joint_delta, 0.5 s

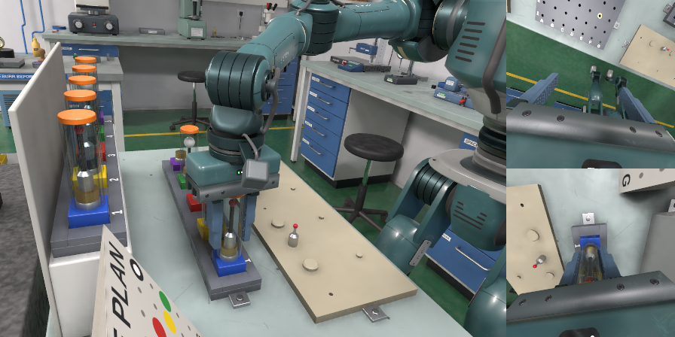R joints 85 3 -99 43 -86 80 131, 596 -46 924, 0 1 -100, 100 -1 0, 34. L joints -26 130 41 117 126 -81 47, 371 251 1159, 0 0 -100, 0 -100 0, 110. Torso joints 442. Base. Camera 794 304 1213, -49 -76 -42, -86 51 8

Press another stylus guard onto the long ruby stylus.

R496499499497499496499496
